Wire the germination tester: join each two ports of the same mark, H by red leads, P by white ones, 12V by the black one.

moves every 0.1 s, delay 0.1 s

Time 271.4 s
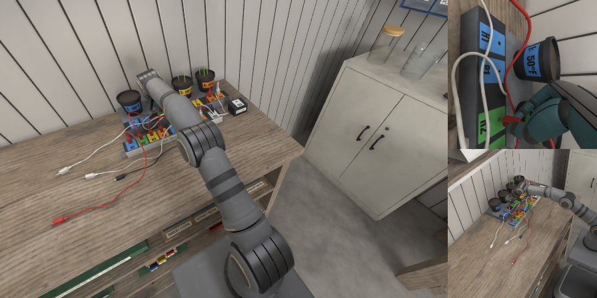C549 R434625418530587539414508550001t514529604i513548605m505538552e487580324 E470549

hold
hold
R501504499
R502506498
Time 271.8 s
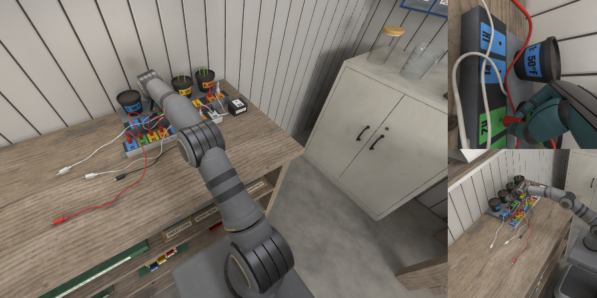C549 R434625418530587539413508550001t513529604i513548605m505538552e487579324 E470549

R502508498t502518493i504481492
R502510499
R502511500
R502511500
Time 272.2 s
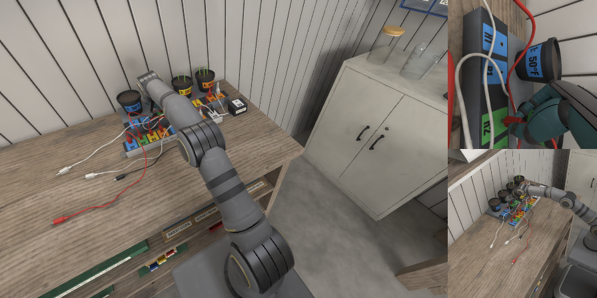C548 R434626418530587539413507550001t513530604i513548605m505538552e487579324 E470549

hold
R503509501
R502506501
R502504501
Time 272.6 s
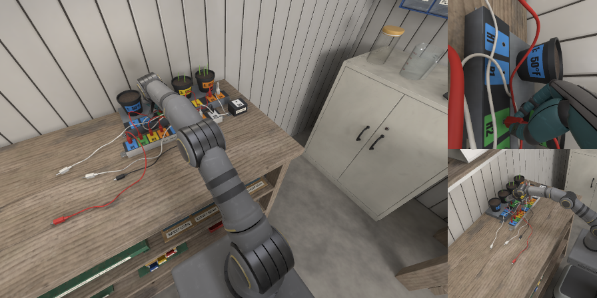C548 R433627418530587540413507550001t511530604i513549605m505538552e487578324 E470549

R502503501
hold
R502504501
hold
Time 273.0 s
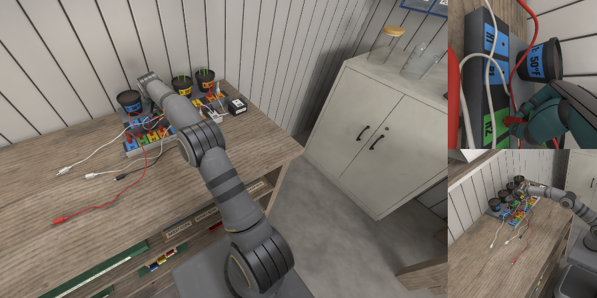C549 R434626418530587539413507549001t512530604i513549605m505538552e487578324 E470549

hold
R501502500t502515494i503483493m500499501
R501499500499501501500t502506498i502492497m500500502
R502497502494507509500t501497500i500503499m500497506
R503496503489513518500t501493501i499507500m500499509
R504494504484518525500t501493500i499508500
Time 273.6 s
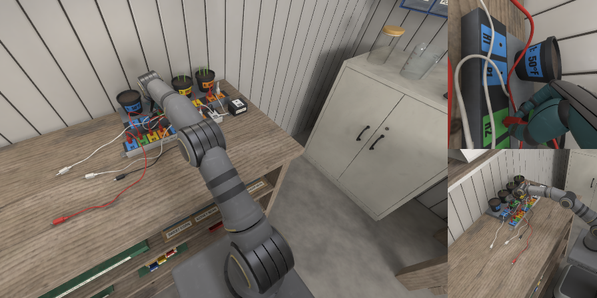C549 R434626418528589536415505552003t512528604i513550605m505536556e487579324 E470549

R504493504482521529500
R506492505480522530500t500498500i500502500
R506492505480522531500m500500501
R507491505480522531500i500499500
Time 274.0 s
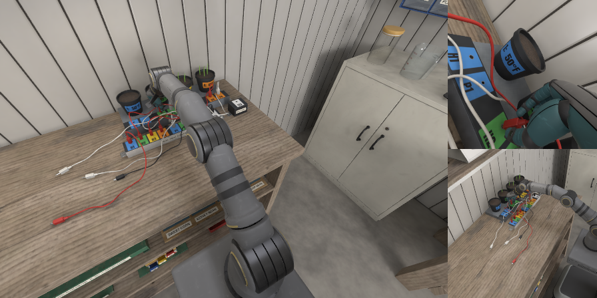C549 R434625418504599514429493570012t513522604i513556605m505537562e491580327 E470549

R506492504481521529500t500501500
R505494503486516521500
hold
R501499501497504505500
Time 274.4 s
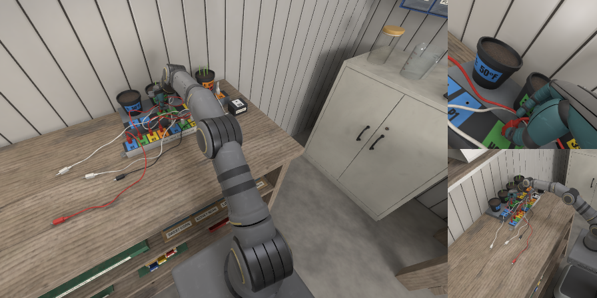C549 R435622419477597498448489585011t513523604i513556605m505537563e497579329 E470549

hold
hold
hold
R502500501t500502500i500498500
Rt500505500i500495500
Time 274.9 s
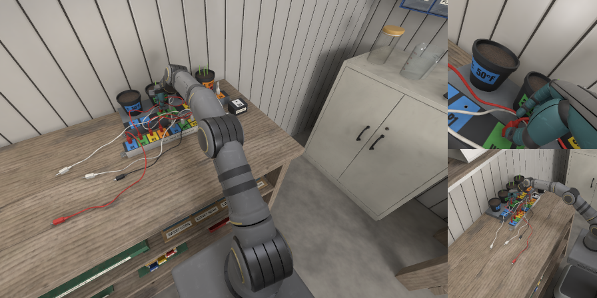C549 R435622419474597497450489586011t513523604i513556605m505536563e497579329 E470549

R502500502
R501500501t500504500i501495500
R501501501t500504500i501495500
R501502500t500504500i501495500
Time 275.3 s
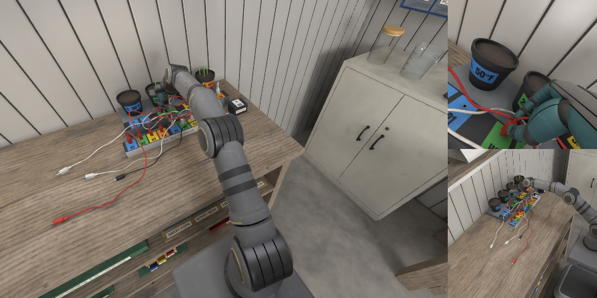C549 R435622419474597497450489586003t513528604i513550605m505536563e497579329 E470549

R501503500t500502500i500495500
R500504500i500498499
R500505500t500507498i501493498m500500498
Rt500509498i501492497m500500497
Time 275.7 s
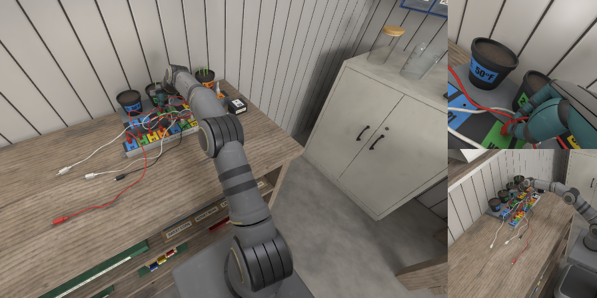C549 R435623419474597497450489586001t513529605i513548606m505536562e497579329 E470549

hold
Rm500500497
hold
Ri501493498m500500497
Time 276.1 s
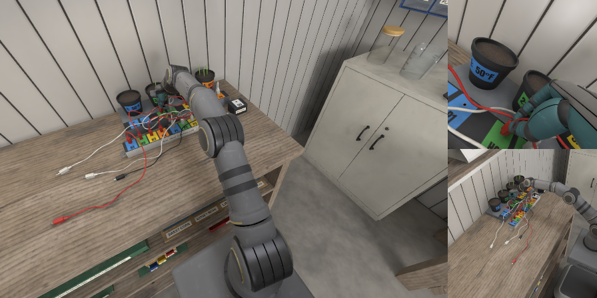C548 R435623419474597497450489586000t513532604i514546605m505537559e497579330 E470549

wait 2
R499504501i501492498m500500498
R499503501
R498503500
R497503499t501507498m500501499
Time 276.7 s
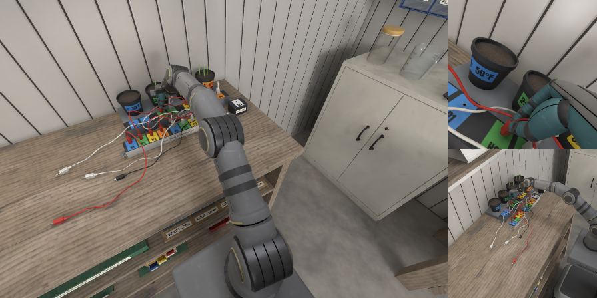C548 R435623419474597497450489586000t513532605i514546606m505537555e497579330 E470549

R497505499
R497508499
R498511500
R498514500
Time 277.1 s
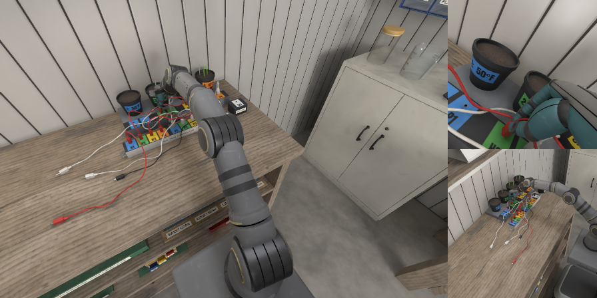C548 R435623419474597497450489586000t513532605i514545606m505538555e497579329 E470549

R499516501
R499518501
R499515501
R499517501
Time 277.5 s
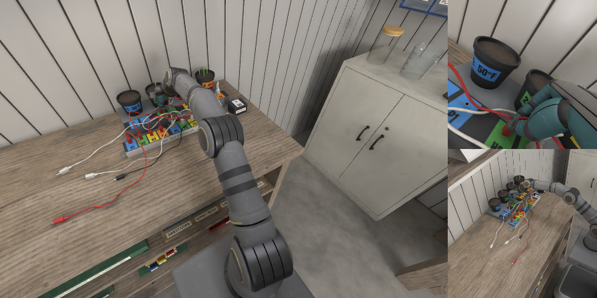C548 R435624419474596498450488586000t515533604i514546606m505538554e497579330 E470549

hold
R498516501
R498512501
R498507501
R498506501
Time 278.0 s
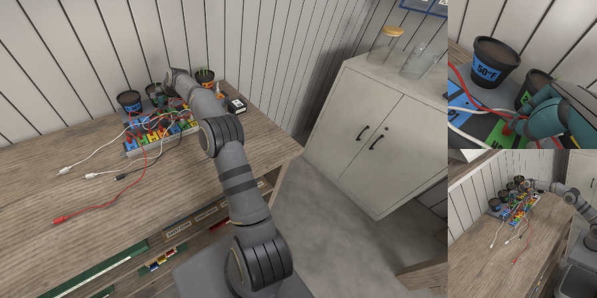C548 R435624419473596498450488586000t515533604i513546606m505538555e497579330 E470549

hold
hold
hold
R500503501
R501500500500500500500t499503499i501496498m500499501
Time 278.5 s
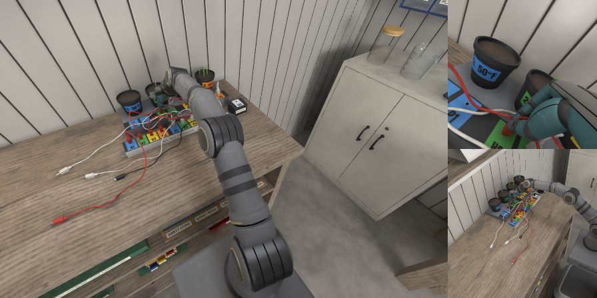C548 R435624419474596497450489586000t514533604i514546606m505538555e497579330 E470549

R501499500t499495500i500504499m500499504
Rt498489500i499511499m500499507
R501498500t498488500i499512500
R501497499t498490500m500500505
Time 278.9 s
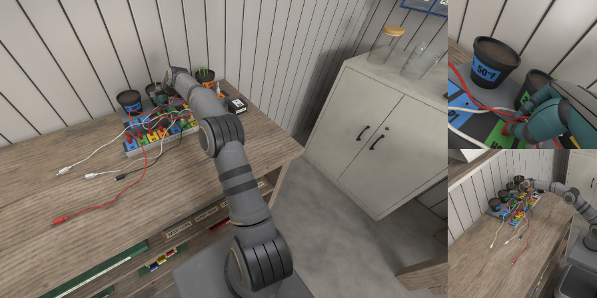C549 R435624419474597497450489586005t514527604i513551605m505536559e498578329 E470549

R502493496t499496500m500500504
R504488493t500499500i500501500
R503483493
R499479493m500501500
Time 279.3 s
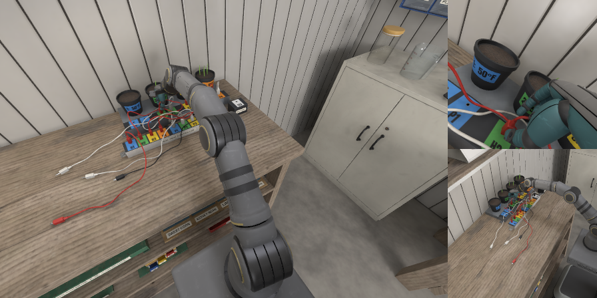C549 R436621417474596498450489586014t513521604i513558605m506536564e498576328 E470549

R488472487m500500499
R476467478499499501500
R462467465497498503500
R452473456495497504500
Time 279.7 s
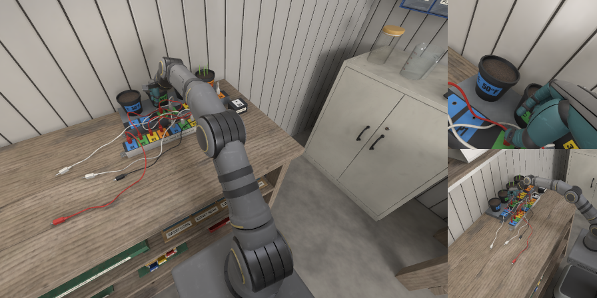C549 R431613413473596497450489586014t513521604i513558605m506536563e498573325 E470549

R446483450493496506500
R443491448492495506500
R442496447491494507500
R441500447491494507500
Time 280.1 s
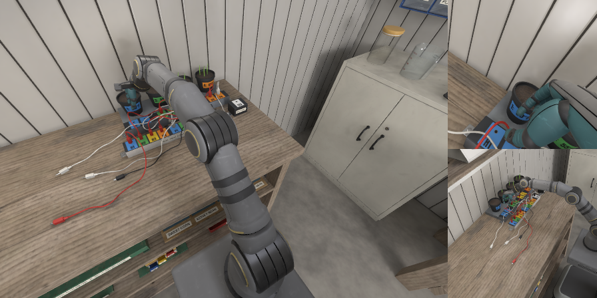C549 R414607398468594489447492584014t513521604i513558605m506536563e493570320 E470549

R442504447491494507500
R442510447491494507500
R442520446491494507500
R441529447491495507500
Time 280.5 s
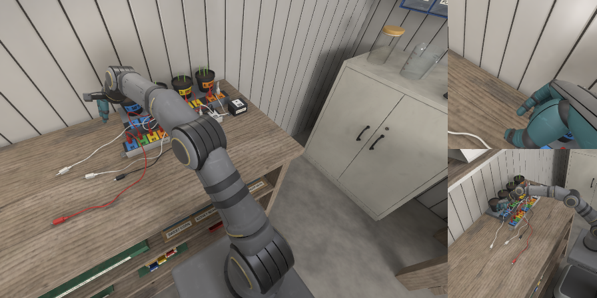C549 R395609381462590478442496581014t513521604i513558605m506536563e487570316 E470549

R443538448491495507500
R445543450491495508500
R453543457491495508500
R463539466492495507500
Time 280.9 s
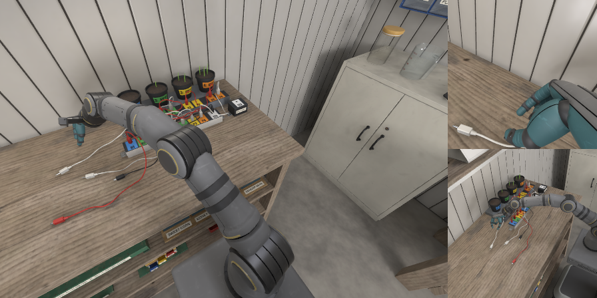C549 R377620364457584467438499578014t513521604i513558605m506536563e480575315 E470549

R476530477494496505500
R486521487496497504500
R494512494
hold
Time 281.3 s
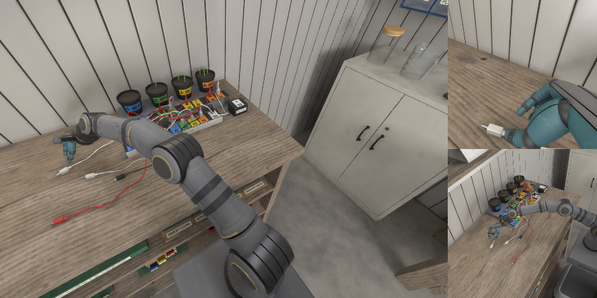C549 R369630357454579460434500575014t513521604i513558605m506536563e475582316 E470549

hold
hold
hold
R497506498493497506500
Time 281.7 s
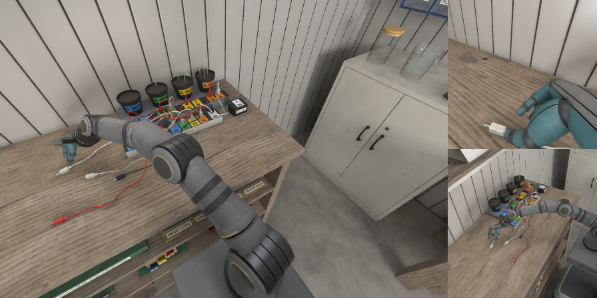C549 R368631356454579460434500575014t513521604i513558605m506536563e475583317 E470549

R493512495487495512500
R489518493482493517500
R489518493481493519500
R492518496486495515500
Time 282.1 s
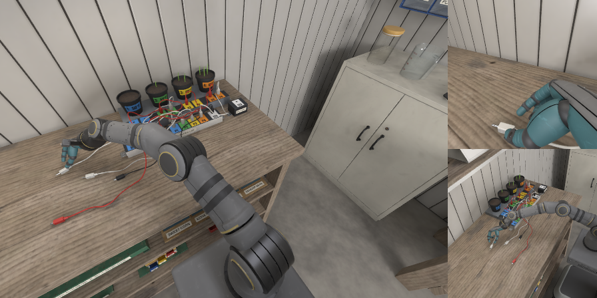C549 R366635354448567448430501571014t513521604i513558605m506536563e476588321 E470549

R496516499
R499513500
R500509500
R501505500
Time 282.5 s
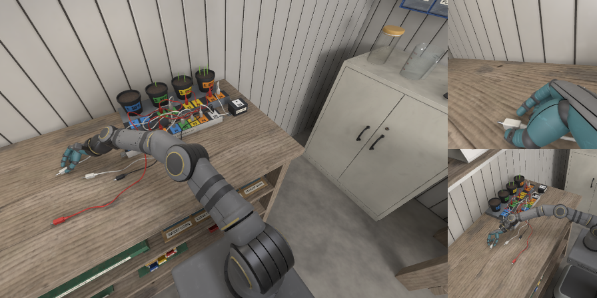C549 R364639353443556440428500569014t513521604i513558605m506536563e477598326 E470549

hold
hold
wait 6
Rt500505500i500495500
hold
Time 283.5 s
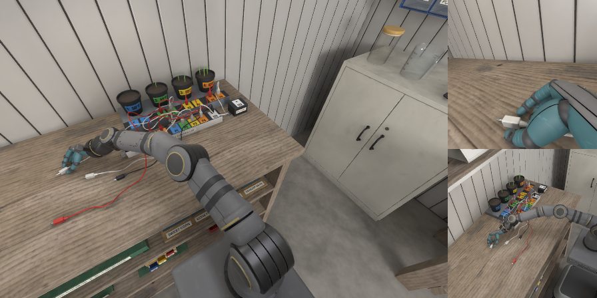C549 R364640353443556440428500569014t513521604i513558605m506536563e477598326 E470549

Ri500495500
Rt500504500i500495500
Rt500504500i500495500
Rt500504500i501495500
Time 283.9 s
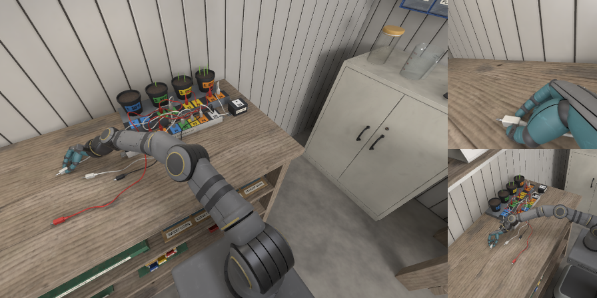C549 R364640353443556440428500569006t513526604i513552605m506536563e477598326 E470549

Rt500504500i501494500
Rt500504499i501495498m500500499
Rt501511496i502488495m500500498
Rt502519492i503482491m500500497
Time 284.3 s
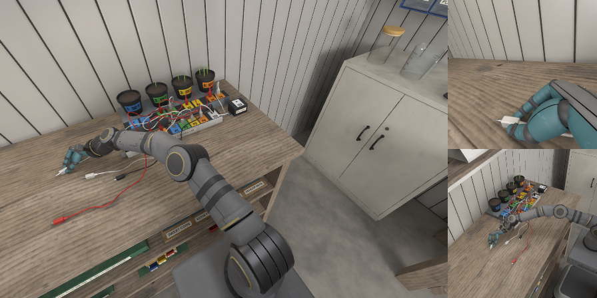C549 R364640353443556440428500569002t513528605i513549606m506536563e477598326 E470549

R501495500t502520492i503482492
R501489500t502520492i502481491m500500497
R504479501503499498500m500500497
R510467504508499494500t505518492
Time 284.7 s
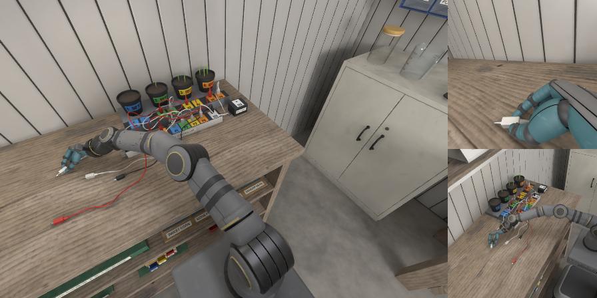C549 R364639353443556440428500569000t511530604i516548605m506536560e477598326 E470549

R520457509514498489500t506518493m500500497
R534451516520497485500
R546448522523496483500
R554447527525496482500t507519492m500500498
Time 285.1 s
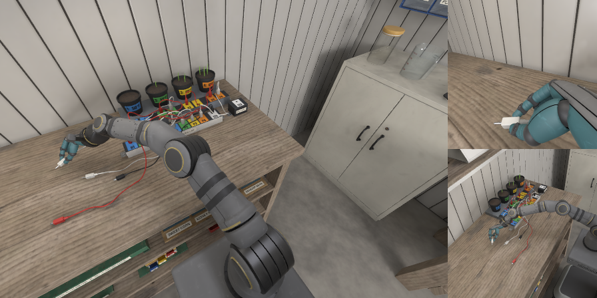C549 R369628355450568446426499567000t511530604i516548605m506536556e479587323 E470549

R557449530526496481500
R557451532526497480500
R556458534526497480500m500501498
R555467536526496480500
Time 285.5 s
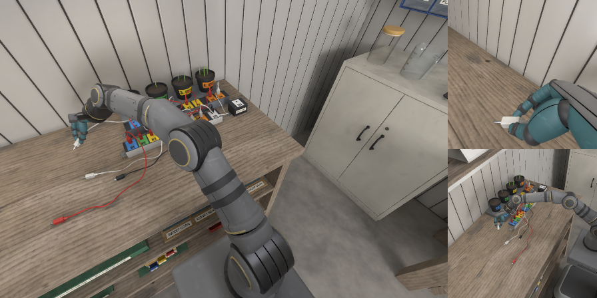C549 R386613364467588466423496564000t512530604i516548605m506536554e485573318 E470549

R553477538526496481500
R550487541526496481500
R546493545526496481500
R541498549526496480500t507519492i501481491
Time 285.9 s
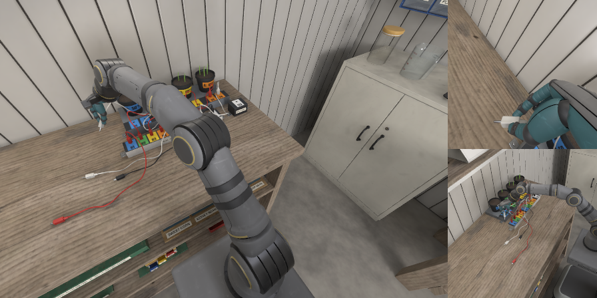C549 R403605377488599492420495559000t513530604i516548605m506537553e489567314 E470549

R533501553526496480500
R524506557526496480500
R512514555526496481500t503519492i503483492
R502524549526496482500
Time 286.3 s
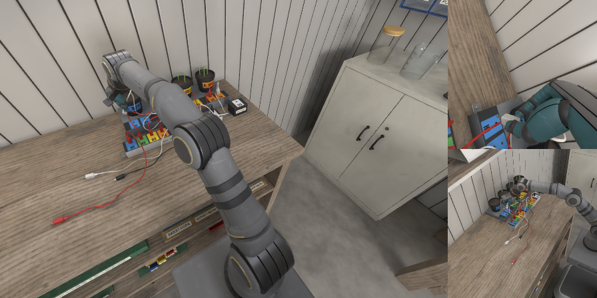C549 R415605393509598520416497554000t519529604i513548605m506537553e488569316 E470549

R496532537522497484500t498518493i503482492
R494537524517498488500i500480491
R495534514511498492500
R498527507i503481492
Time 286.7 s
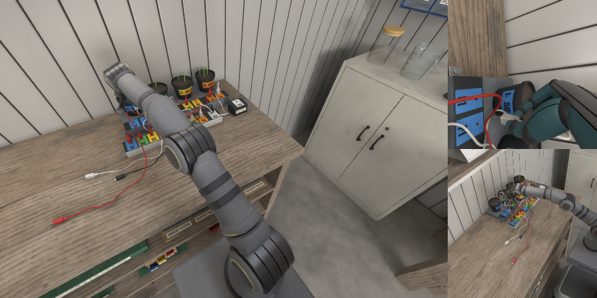C549 R416613407525587543414500551000t517530604i514548605m506537553e481578319 E470549

R501517502
R504509500501500500500
R506503499
R507501498
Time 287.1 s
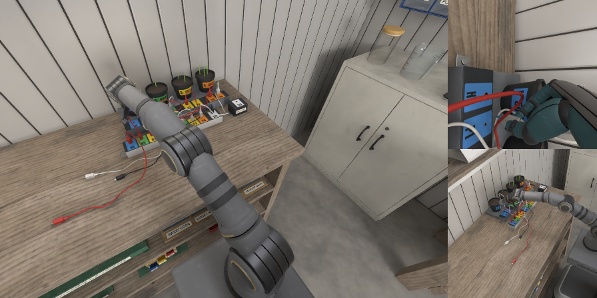C549 R416620409528584547413500550001t517530604i513548605m506537553e480578318 E470549

R507500498t499518493
R506499499
hold
R503499500
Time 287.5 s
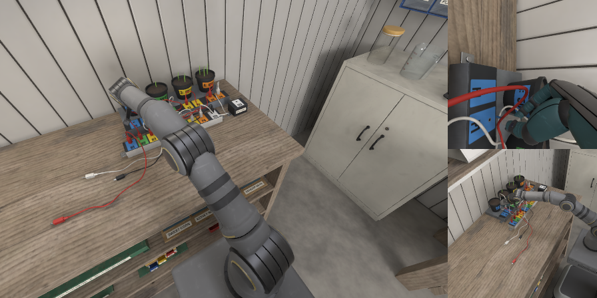C549 R418621409527584548413500550001t517530604i514548605m506537553e481576317 E470549

hold
Rt498518493
hold
hold
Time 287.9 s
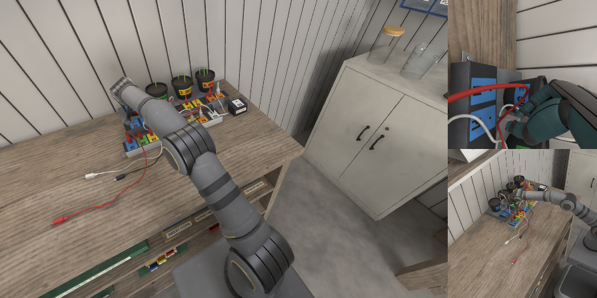C549 R418620409527584548413500550001t516529604i514548605m506537553e482575317 E470549

hold
hold
hold
R501503502499500502500
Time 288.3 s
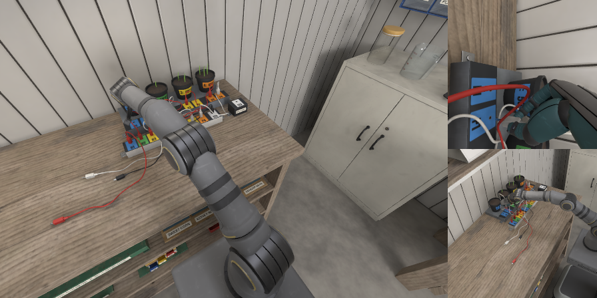C549 R419620409527584548413500550001t514529604i514548605m506537553e482575317 E470549

R501505503498500503500
R501506500498500503500
R502504497
R501505499
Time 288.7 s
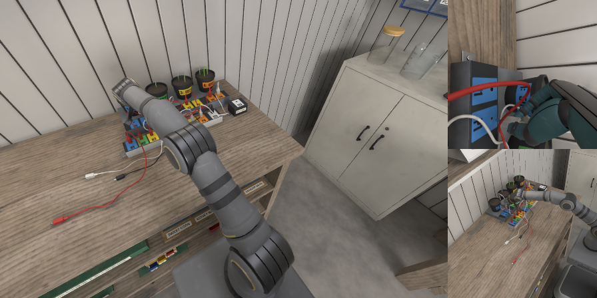C549 R419622409526585546413499550001t513529604i514548605m506537553e482575318 E470549

R500506503
R500507505
R500505503
R501504501
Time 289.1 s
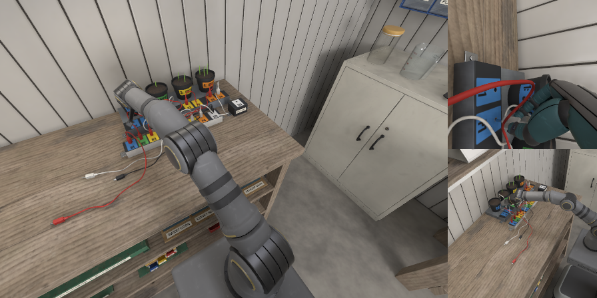C549 R419624409525585546413498550001t513529604i514548605m506537553e482576318 E470549

R501503499
R501503499
hold
hold
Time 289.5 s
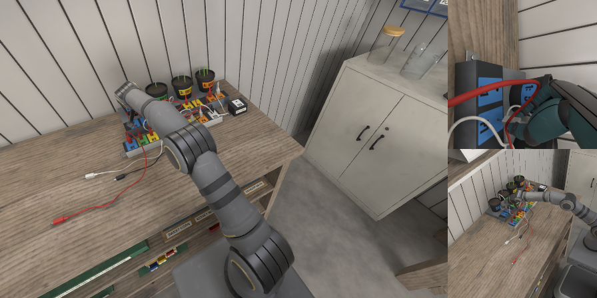C549 R418625409525585546413498550001t513530604i514548605m506537553e482576318 E470549

hold
R500504500
R500505500
R501507500
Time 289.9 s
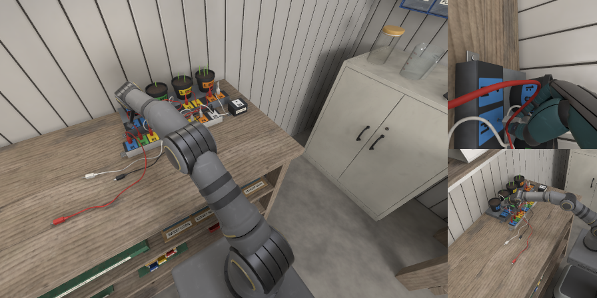C549 R418625409525585546413498550001t512530604i514548605m506537553e482576318 E470549

R501509500t503517494
R502510500499500500500
R502509500
R502509500
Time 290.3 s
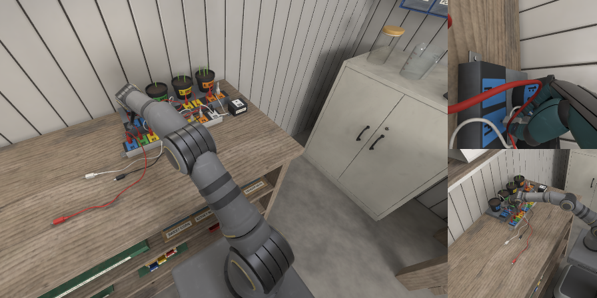C548 R418626409524585546413498550001t512530604i513548605m506537553e482576318 E470549

R501510501
hold
hold
R501506501
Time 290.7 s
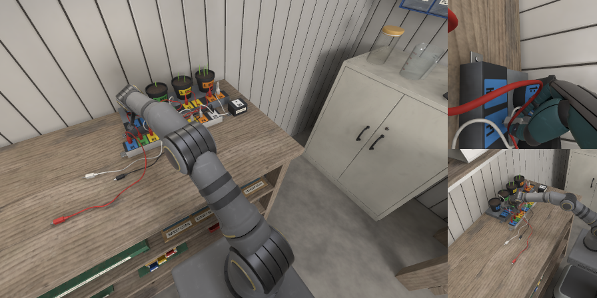C548 R418627409524585546413497550000t511530604i513548605m506537553e482576318 E470549

R501504502
R501503502
hold
hold
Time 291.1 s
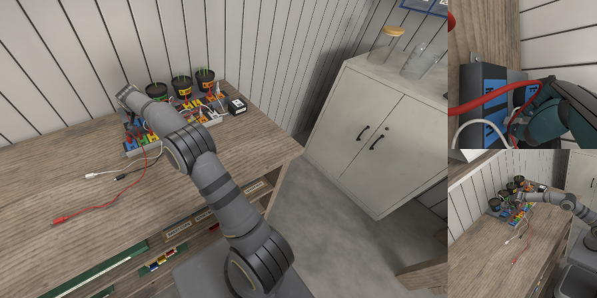C548 R418626409524585546413498550001t511529604i514548605m506537553e482576318 E470549

hold
R501502501t504516494i503484493m500500501
R501500501499501501500t502507498i501493497m500499504
R501498502493506509500t502497500i499504499m500499508
R502496503486512517500t501494501i497508500
R504494504480517524500t502493500i498508500m500500503
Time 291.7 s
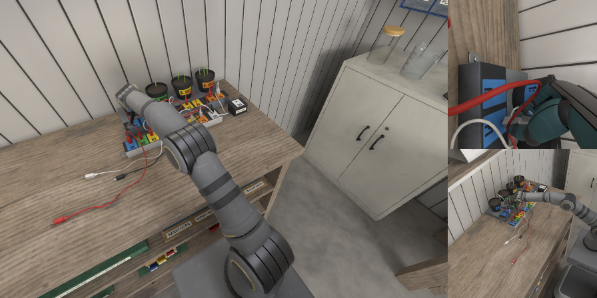C549 R418626409523586544414497551002t511528604i514549605m506536556e482576318 E470549

R505492505478519527500m500500502
R506492505477520528500t501498500i500502500m499500502
R506491505476520528500m499500503
R506492505476520528500t500501500i500499500
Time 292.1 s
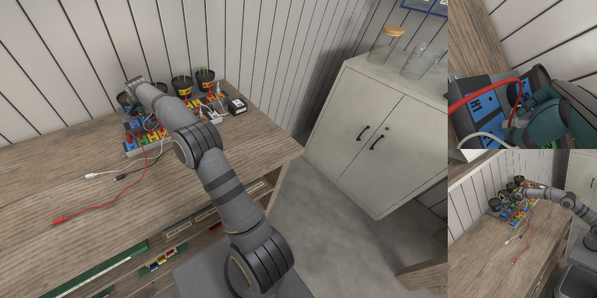C549 R419625409504598522428488568012t513522604i513556605m506536561e486577322 E470549

R506492505477519527500m500501502
R505494504483514520500
hold
hold
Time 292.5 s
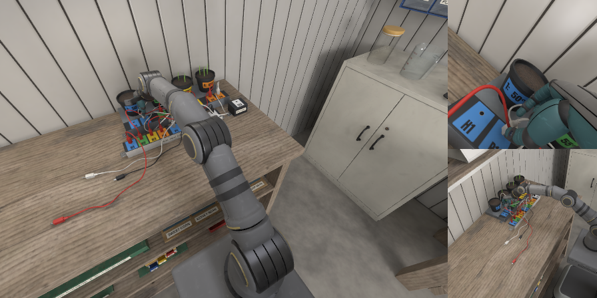C549 R419623410478598499447489584011t513523604i513556605m505537563e491578325 E470549

R501499501499501502500
hold
Rm500500499
hold
